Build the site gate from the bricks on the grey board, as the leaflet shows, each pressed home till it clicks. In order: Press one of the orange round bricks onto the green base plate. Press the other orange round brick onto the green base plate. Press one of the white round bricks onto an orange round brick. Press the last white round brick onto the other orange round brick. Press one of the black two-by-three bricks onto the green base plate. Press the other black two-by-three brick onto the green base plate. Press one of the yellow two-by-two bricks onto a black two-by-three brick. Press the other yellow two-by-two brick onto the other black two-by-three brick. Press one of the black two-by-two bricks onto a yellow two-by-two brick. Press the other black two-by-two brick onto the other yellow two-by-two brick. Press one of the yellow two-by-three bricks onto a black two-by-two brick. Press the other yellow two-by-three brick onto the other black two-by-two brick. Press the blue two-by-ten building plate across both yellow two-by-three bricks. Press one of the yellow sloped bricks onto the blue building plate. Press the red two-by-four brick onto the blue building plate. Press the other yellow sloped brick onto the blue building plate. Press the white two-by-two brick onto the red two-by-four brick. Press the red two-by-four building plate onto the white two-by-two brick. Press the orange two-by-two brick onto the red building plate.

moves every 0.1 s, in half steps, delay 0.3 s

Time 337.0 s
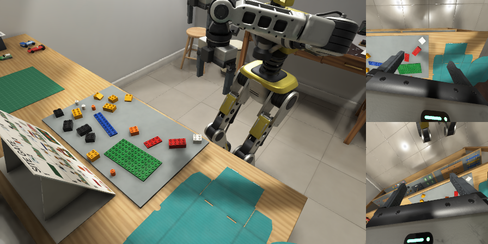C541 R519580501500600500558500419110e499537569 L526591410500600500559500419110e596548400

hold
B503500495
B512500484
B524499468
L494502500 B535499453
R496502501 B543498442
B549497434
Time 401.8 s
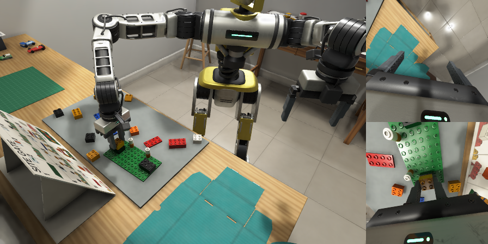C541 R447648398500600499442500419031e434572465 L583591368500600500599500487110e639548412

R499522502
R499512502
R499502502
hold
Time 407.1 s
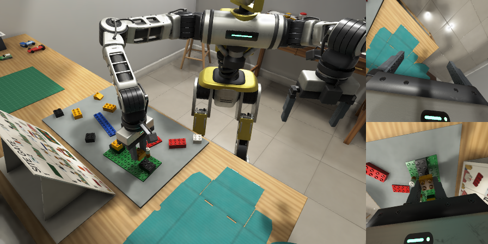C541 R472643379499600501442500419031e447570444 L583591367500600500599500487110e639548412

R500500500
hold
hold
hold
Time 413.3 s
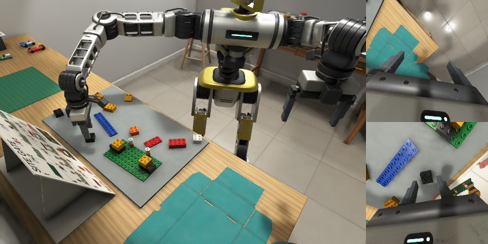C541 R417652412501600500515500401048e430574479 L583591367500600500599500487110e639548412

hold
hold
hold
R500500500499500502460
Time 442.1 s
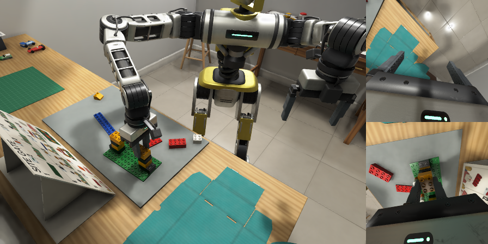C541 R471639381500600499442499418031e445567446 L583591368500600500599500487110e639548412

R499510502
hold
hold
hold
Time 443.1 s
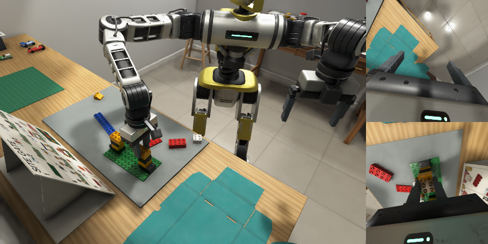C541 R472639381500600499443499418031e445567446 L583591367500600500599500487110e639548412

R496500498
R500500496
R503500497
R504502500
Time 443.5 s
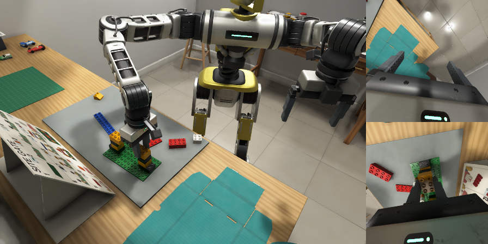C541 R471639381500600500442500418031e445567446 L583591367500600500599500487110e639548412

R504510502
R501520503e501502498
R499526502e502504496
R499526502e501508498
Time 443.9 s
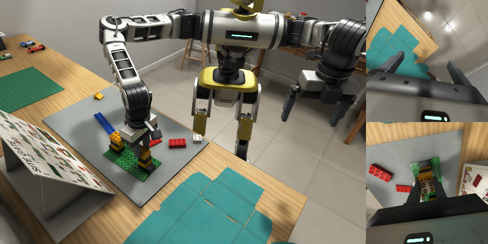C541 R471639380500600499442499418031e446567446 L583591368500600500599500487110e639548412

Re501510498
hold
R499514502
R499504502
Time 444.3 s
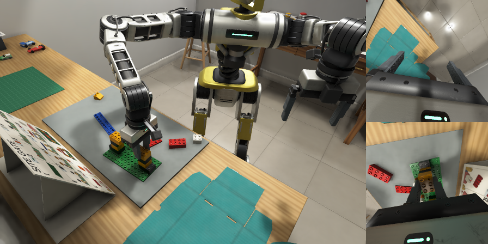C541 R471640380500600499442499418031e446567445 L583591368500600500599500487110e639548412

R499502502
hold
hold
hold
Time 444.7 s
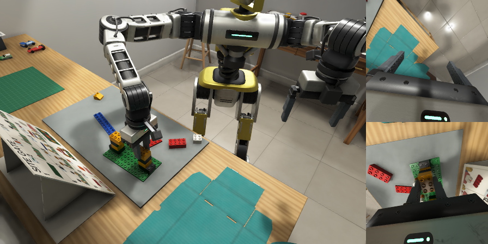C541 R471640380500600499443499418031e446567446 L583591367500600500599500487110e639548412

R499502502501500498513
hold
hold
hold
hold
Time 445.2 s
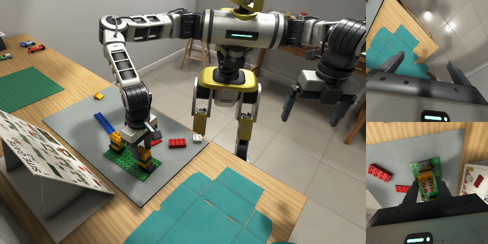C541 R471640381500600500443500418044e445567446 L583591367500600500599500487110e639548412

hold
R499468502
R494438508500502500500
R471424531500508500500
R445432559502510501504
R426468581502512501500
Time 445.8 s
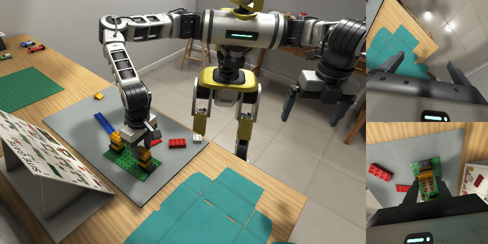C541 R471634381501600499442500418044e445565448 L583591367500600500599500487110e639548412

R417510592500514500500
R415538596500516500500
R416548594502516501500
R417552592502514501500
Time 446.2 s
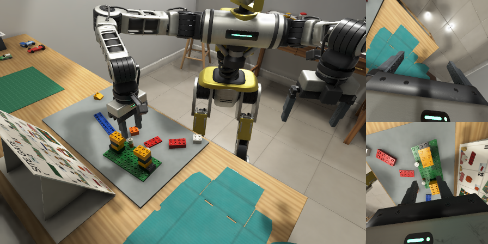C541 R457627397500600500435500424048e435565466 L583591367500600500599500487110e639548412

R418554590500514500500
R421552589500514500500
R424550586502514501500
R439538567502510501500
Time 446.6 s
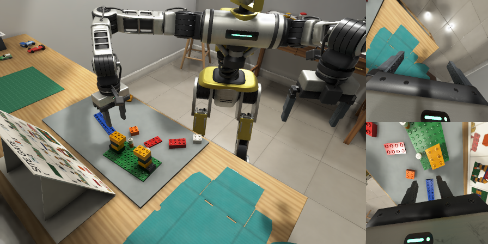C541 R441636415500600499428500431048e429573489 L583591367500600500599500487110e639548412

R460526546500506500500e507518543
R480512520500504500500e505514522
R493504506
hold
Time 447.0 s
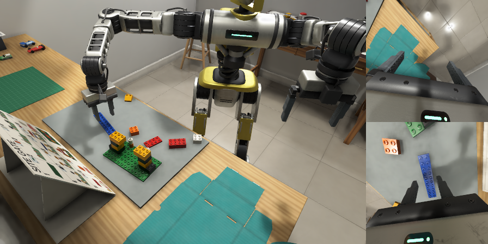C541 R427645432500600500422500437048e431578504 L583591368500600500599500487110e639548412

hold
R501528498
R500554500
R499554502
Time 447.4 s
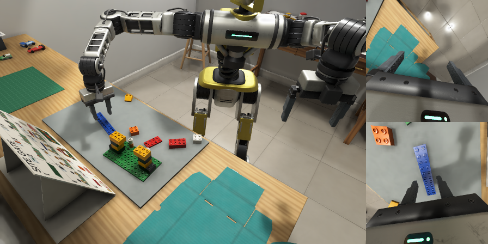C541 R425646434500600500421500439048e431579505 L583591367500600500599500487110e639548412

R500538500
R501520498
hold
R500500500
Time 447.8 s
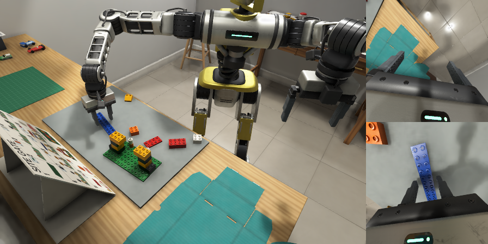C541 R425656434500600500421500438048e430578502 L583591367500600500599500487110e639548412

hold
R500498500500500500460
R500500500500500500460
R500500500500500500469
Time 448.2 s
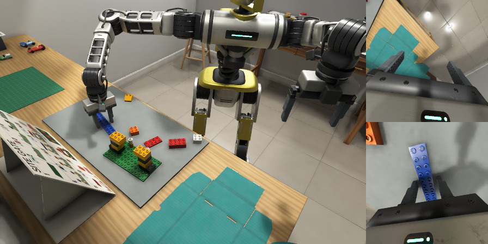C541 R425657434500600500421500438048e430578501 L583591367500600500599500487110e639548412

hold
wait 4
R501472498
R503440497500498500500
R513412486500496500500
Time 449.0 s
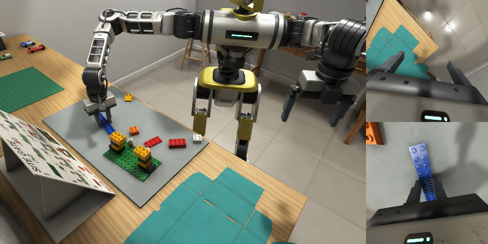C541 R425657434500600500421500438031e430578501 L583591367500600500599500487110e639548412

R523400469500492500500
R539408447502488501500
R555426431502486501500
R566450416500484500500
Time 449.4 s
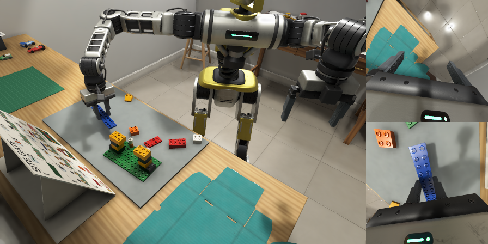C541 R428640430500600499423500436031e430578502 L583591368500600500599500487110e639548412

R571472409500484500500
R576488405500484500500
R576496405498484499500
R575502406498482499500e533476397
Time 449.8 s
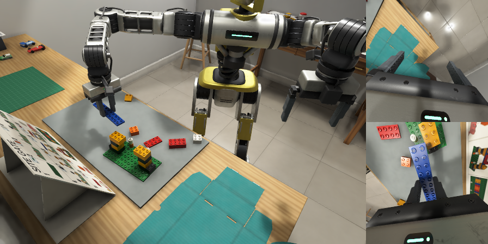C541 R443628410499600500432500427031e430571484 L583591367500600500599500487110e639548412

R570508413498484499500e539482403
R547522440500488500500e531496431
R522534470e517502468
R507524490498498499500e505506489
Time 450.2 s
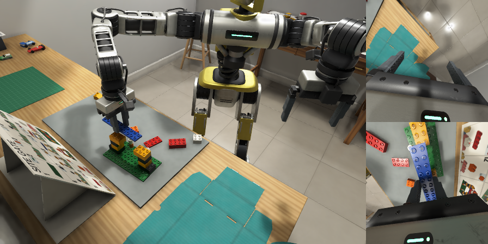C541 R457628393500600500441500420031e436566461 L583591367500600500599500487110e639548412

Re500504500
hold
hold
R499506502
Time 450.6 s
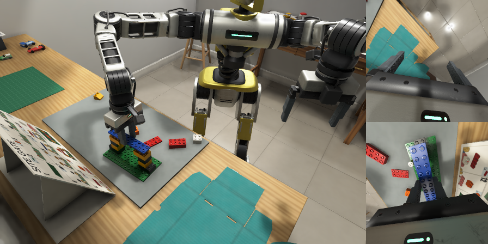C541 R460633388500600500443500418031e439567456 L583591367500600500599500487110e639548412

R499512502
R499516502
R500514500
R500518500
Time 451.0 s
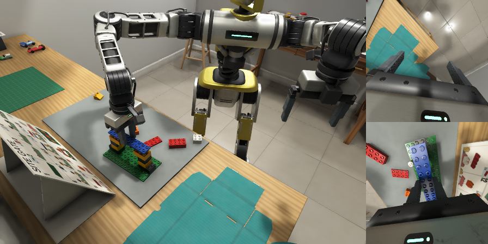C541 R460634389500600500443500418031e439567457 L583591367500600500599500487110e639548412

R500526500
R500532500
R499538502
hold
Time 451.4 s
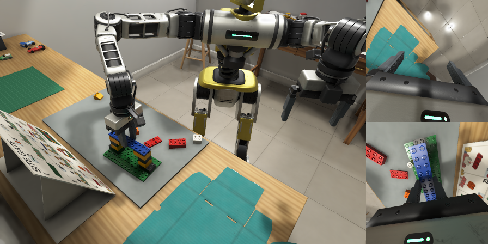C541 R460636389500600499443499418031e439568456 L583591368500600500599500487110e639548412

R499532502
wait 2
R499516502
R499504502
R499500502
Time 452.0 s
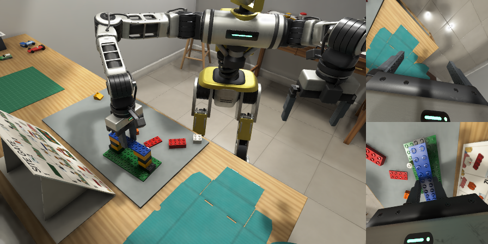C541 R460637389500600499443499418031e439568456 L583591368500600500599500487110e639548412

hold
hold
hold
R500500500502500501513
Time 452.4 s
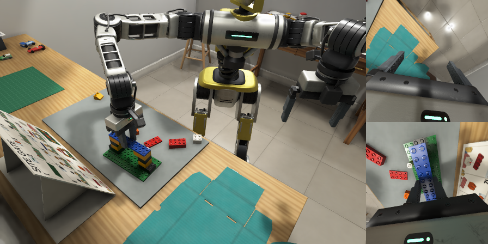C541 R460637389500600499443499418031e438568457 L583591367500600500599500487110e639548412

hold
hold
hold
hold
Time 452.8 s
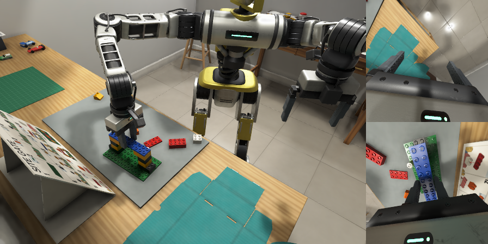C541 R460637389500600500443500418044e439568456 L583591367500600500599500487110e639548412

hold
R498474504
R492448514500498500500
R474442543498494499500
R454456574500492500504
R443482593500490500500
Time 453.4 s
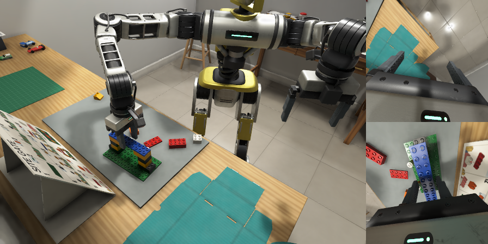C541 R459633389500600500443500418044e438567458 L583591367500600500599500487110e639548412

R441506598501490498500
R440522600501490498500
R438526599502490501500
R438528599502490501500
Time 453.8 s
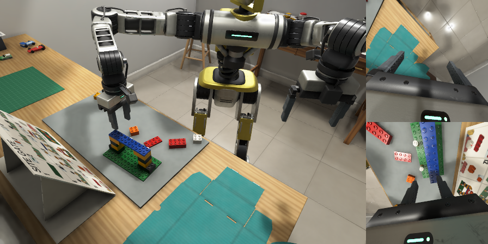C541 R450626406500600499449499414048e431570479 L583591367500600500599500487110e639548412

R441530598502490501500
R441530598500490500500e517538604
R441528598500490500500e525540601
R441528598502490501500e531536593
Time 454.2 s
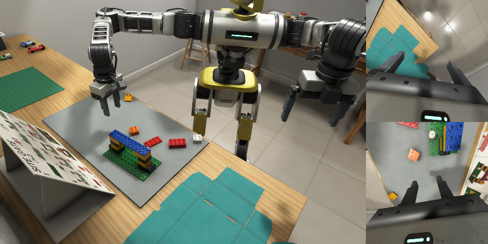C541 R435632430500600500456500410048e430577502 L583591367500600500599500487110e639548412

R440528600502490501500e536532582
R438528599502490501500
R439528597500488500500
R441528598500488500500
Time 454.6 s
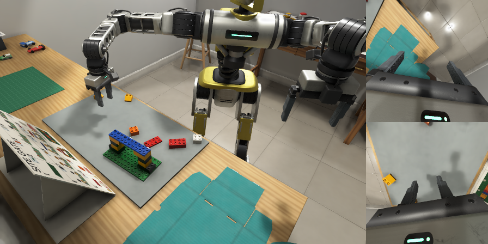C541 R424638449500600500462500407048e437585523 L583591367500600500599500487110e639548412

R443526593500490500500e535512549
R457520573502492501500e526510534
R470512548e514504517
R486506522
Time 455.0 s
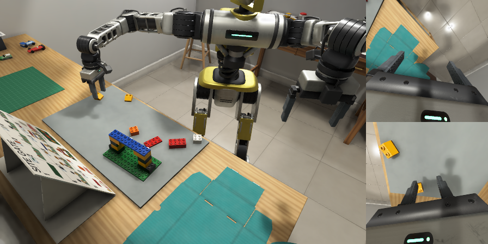C541 R412644471500600499470500405048e446588536 L583591367500600500599500487110e639548412

R495502506
hold
hold
R501524498
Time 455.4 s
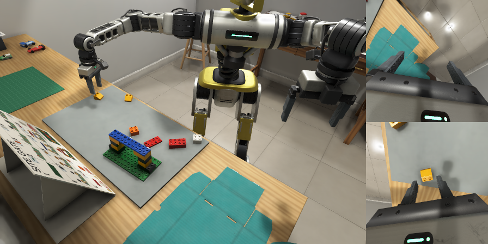C541 R406646480500600500472500404048e448589539 L583591367500600500599500487110e639548412

R501546498
R500548500e501510498
R500536500
R500518500
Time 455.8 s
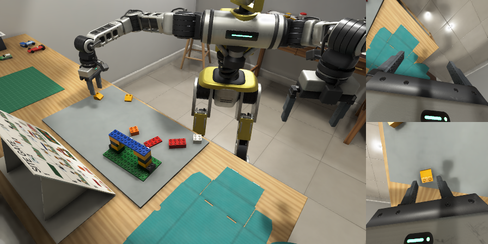C541 R406651480500600500472500404048e448589538 L583591367500600500599500487110e639548412

hold
R500500500
hold
R502500501500500500460
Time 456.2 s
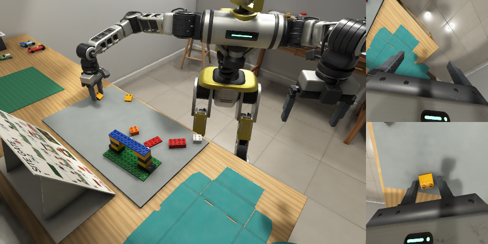C541 R406656480500600500472500404048e447590538 L583591367500600500599500487110e639548412

R502500501500500500460
R500500500500500500469
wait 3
R505474494
R513450482
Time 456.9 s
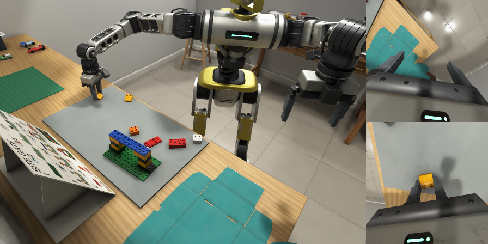C541 R406656480500600500472500404031e448590538 L583591367500600500599500487110e639548412

R533446451500504500500e489498486
R552456423500508500500
R564466406500510500500
R568474401501510498500
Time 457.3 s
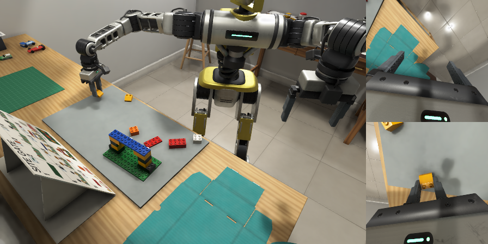C541 R410648475500600500471500404031e446589537 L583591368500600500599500487110e639548412

R568476401501508498500e458486427
R568476401498508499500e462482424
R567474400498510499500e464474414
R567476400498510499500
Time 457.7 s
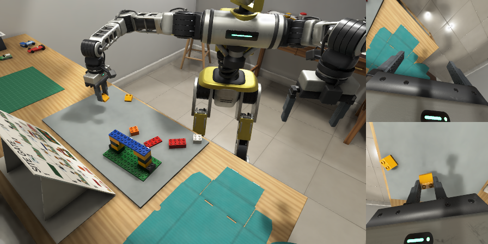C541 R424641454500600501465501406031e438586524 L583591367500600500599500487110e639548412

R566476400500510500500
R568476403500510500500
R568474403498510499500
R568474401498508499500
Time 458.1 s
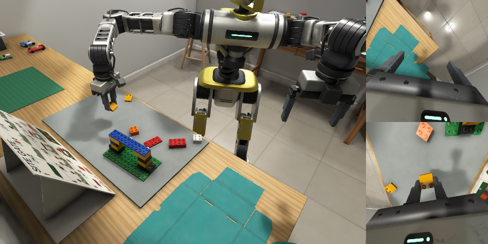C541 R438636432500600501458500409031e430578503 L583591367500600500599500487110e639548412

R568476401498508499500
R568476401498510499500
R566476402500510500500e536464389
R566476402500508500500e546466393
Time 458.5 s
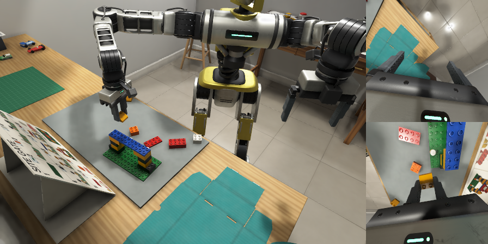C541 R452631410500600500452500412031e431569479 L583591367500600500599500487110e639548412

R566482402497508501500e554474399
R563494408497508501500
R543516438498506499500
R522532470
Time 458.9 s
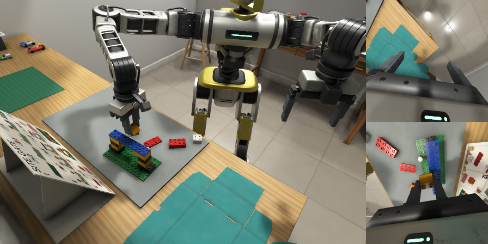C541 R466626389500600500446500416031e440562455 L583591367500600500599500487110e639548412

R504524491
R499508497
hold
hold
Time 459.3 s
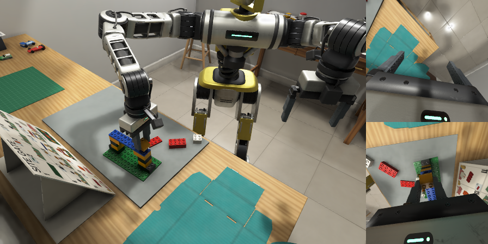C541 R472630380500600500444500417031e446564446 L583591367500600500599500487110e639548412

R499506502
R498512504502502501500
R499514502
R500514500
R500516500
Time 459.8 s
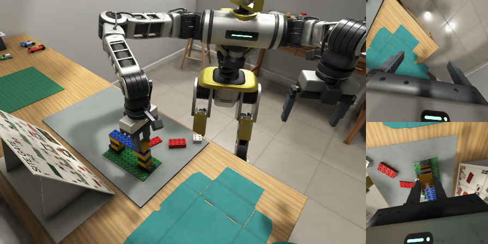C541 R472631380500600500444500417031e446564446 L583591367500600500599500487110e639548412

R500522500
R500526500500500500500
R499526502
hold
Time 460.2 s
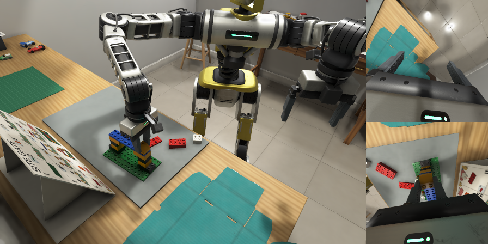C541 R472633380500600500443500418031e446565446 L583591368500600500599500487110e639548412

hold
R499516502
R499506502
R499504502
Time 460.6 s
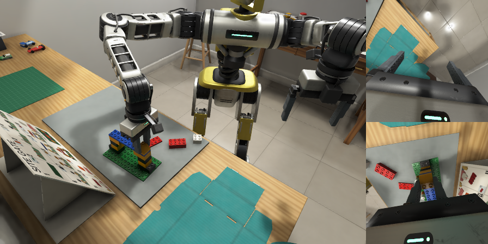C541 R472633380500600499443499418031e446565446 L583591368500600500599500487110e639548412

hold
hold
hold
R500504500500500500513
hold
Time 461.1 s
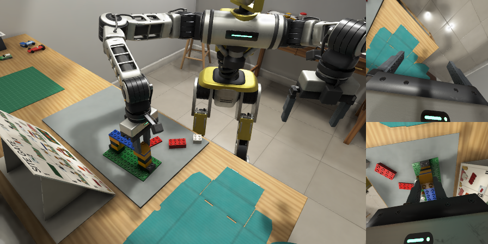C541 R472633380500600500443500418031e446565446 L583591367500600500599500487110e639548412

hold
hold
hold
hold
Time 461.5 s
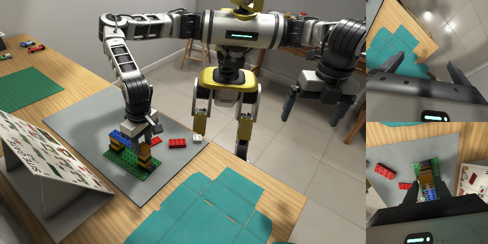C541 R472634380500600500443500418044e446565446 L583591367500600500599500487110e639548412

R500474500500498500500
R505448504500494500500
R520434520500482500500
R537442539500470500504
R552486554500462500500e490486517
R563536561502456501500e490502513
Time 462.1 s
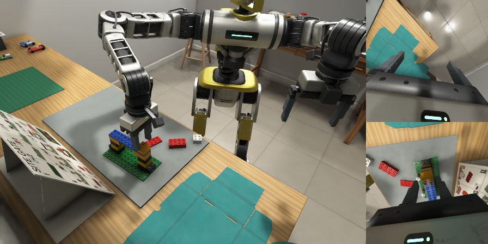C541 R474625382500600499448499414044e445562448 L583591367500600500599500487110e639548412

R563566561503456499500e495516502
R560574557501456498500
R556576556500458500500
R554572555500462500500
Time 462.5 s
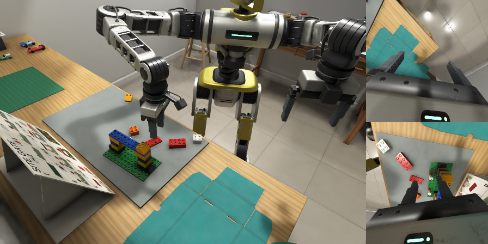C541 R487629394500600500477500403048e443562450 L583591367500600500599500487110e639548412

R543556541501470498500
R527538527501480498500
R514518513500490500500
R505506504
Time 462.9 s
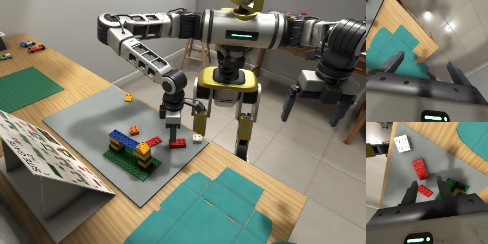C541 R499645405500600500507500400048e444567448 L583591367500600500599500487110e639548412

hold
hold
R500522500
R500544500
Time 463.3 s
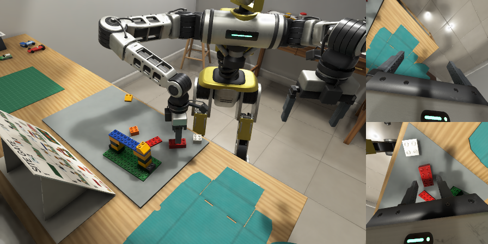C541 R500646406500600500509500400048e445568447 L583591367500600500599500487110e639548412

R500548500
R500536500
R500518500
R500506500
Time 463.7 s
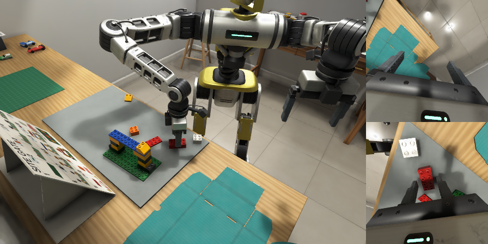C541 R500653406500600500509500400048e445572445 L583591367500600500599500487110e639548412

hold
hold
R500500500500500500460
R500500500500500500460
R500500500500500500469
